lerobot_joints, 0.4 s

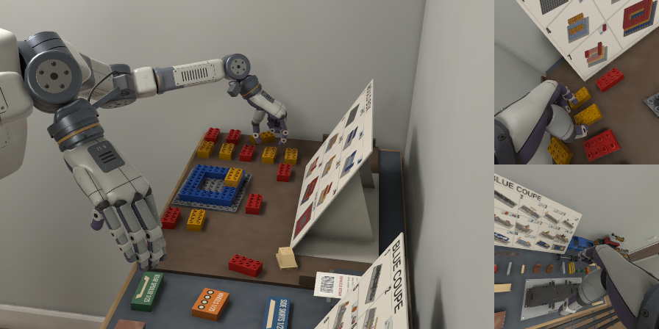R joints 106 26 -86 90 -109 85 -116, 621 -65 1223, 0 0 -100, 100 0 0, 96, tips 15 -12 123, 21 106 124, 4 106 125, -13 107 122, -28 104 102. L joints -40 50 68 65 75 -63 -35, 194 820 923, 1 0 -100, -88 -48 0, 28, tips 15 -17 124, 15 -76 125, 6 -43 74, -10 -40 66, -22 -39 59. Torso joints 763. Base. Camera 1239 -588 1742, -56 70 -45, 77 63 2
{"right_j1.pos": 106.2, "right_j2.pos": 26.4, "right_j3.pos": -86.0, "right_j4.pos": 90.1, "right_j5.pos": -108.6, "right_j6.pos": 84.8, "right_j7.pos": -116.0, "right_grip.pos": 100, "right_thumb_x.pos": 15.0, "right_thumb_y.pos": -12.0, "right_thumb_z.pos": 123.1, "right_index_x.pos": 21.1, "right_index_y.pos": 105.6, "right_index_z.pos": 124.2, "right_middle_x.pos": 4.0, "right_middle_y.pos": 106.3, "right_middle_z.pos": 125.3, "right_ring_x.pos": -12.5, "right_ring_y.pos": 106.7, "right_ring_z.pos": 121.6, "right_little_x.pos": -28.1, "right_little_y.pos": 104.4, "right_little_z.pos": 102.2, "left_j1.pos": -40.0, "left_j2.pos": 50.4, "left_j3.pos": 68.2, "left_j4.pos": 65.4, "left_j5.pos": 75.5, "left_j6.pos": -62.9, "left_j7.pos": -35.0, "left_grip.pos": 29, "left_thumb_x.pos": 15.0, "left_thumb_y.pos": -16.9, "left_thumb_z.pos": 124.0, "left_index_x.pos": 15.1, "left_index_y.pos": -76.3, "left_index_z.pos": 125.0, "left_middle_x.pos": 6.3, "left_middle_y.pos": -43.5, "left_middle_z.pos": 74.1, "left_ring_x.pos": -10.0, "left_ring_y.pos": -40.5, "left_ring_z.pos": 65.9, "left_little_x.pos": -21.7, "left_little_y.pos": -39.3, "left_little_z.pos": 59.2, "t1.pos": 763.4, "forward.pos": 0.0, "left.pos": 0.0, "turn_left.pos": 0.0}

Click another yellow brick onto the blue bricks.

{"right_j1.pos": 106.2, "right_j2.pos": 26.3, "right_j3.pos": -86.0, "right_j4.pos": 90.1, "right_j5.pos": -108.6, "right_j6.pos": 84.8, "right_j7.pos": -116.0, "right_grip.pos": 100, "right_thumb_x.pos": 14.9, "right_thumb_y.pos": -12.0, "right_thumb_z.pos": 123.1, "right_index_x.pos": 21.1, "right_index_y.pos": 105.6, "right_index_z.pos": 124.3, "right_middle_x.pos": 3.9, "right_middle_y.pos": 106.3, "right_middle_z.pos": 125.3, "right_ring_x.pos": -12.6, "right_ring_y.pos": 106.7, "right_ring_z.pos": 121.6, "right_little_x.pos": -28.1, "right_little_y.pos": 104.4, "right_little_z.pos": 102.2, "left_j1.pos": -39.4, "left_j2.pos": 50.0, "left_j3.pos": 67.3, "left_j4.pos": 65.1, "left_j5.pos": 75.3, "left_j6.pos": -62.2, "left_j7.pos": -35.5, "left_grip.pos": 29, "left_thumb_x.pos": 15.2, "left_thumb_y.pos": -17.0, "left_thumb_z.pos": 124.1, "left_index_x.pos": 15.1, "left_index_y.pos": -76.0, "left_index_z.pos": 125.0, "left_middle_x.pos": 6.3, "left_middle_y.pos": -43.5, "left_middle_z.pos": 74.2, "left_ring_x.pos": -10.0, "left_ring_y.pos": -40.5, "left_ring_z.pos": 66.1, "left_little_x.pos": -21.3, "left_little_y.pos": -39.3, "left_little_z.pos": 58.5, "t1.pos": 763.4, "forward.pos": -0.1, "left.pos": 0.1, "turn_left.pos": 0.0}
